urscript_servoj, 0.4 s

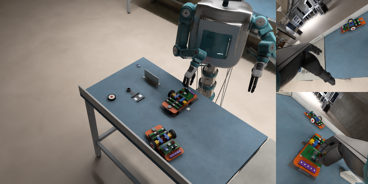R joints 11 4 -41 120 -26 -102 60, 390 -90 123, 7 6 -100, 89 -45 3, 21, tips 15 29 124, 24 65 125, 6 65 125. L joints 47 45 -21 122 46 -105 38, 467 280 327, 0 0 -100, -100 0 0, 96, tips 15 12 123, 21 -106 124, 4 -106 125. Torso joints 431. Base. Camera 1804 127 1389, -66 -28 -69, -39 92 0
servoj([0.1859, 0.0769, -0.7148, 2.1012, -0.4548, -1.7830, 1.0422]) # right
rq_move(198) # right
set_thumb([0.015, 0.029, 0.124]) # right
set_index([0.024, 0.065, 0.125]) # right
set_middle([0.006, 0.065, 0.125]) # right
servoj([0.8225, 0.7791, -0.3661, 2.1287, 0.8060, -1.8366, 0.6556]) # left
rq_move(0) # left
set_thumb([0.015, 0.012, 0.123]) # left
set_index([0.021, -0.106, 0.124]) # left
set_middle([0.004, -0.106, 0.125]) # left
set_torso([0.431])
set_base([0.000, 0.000, 0.0000])

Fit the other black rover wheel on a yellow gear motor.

servoj([0.1845, 0.0796, -0.7117, 2.1023, -0.4515, -1.7808, 1.0418]) # right
set_index([0.024, 0.066, 0.125]) # right
servoj([0.8265, 0.7754, -0.3705, 2.1285, 0.8031, -1.8399, 0.6576]) # left
set_base([0.005, -0.017, -0.0572])
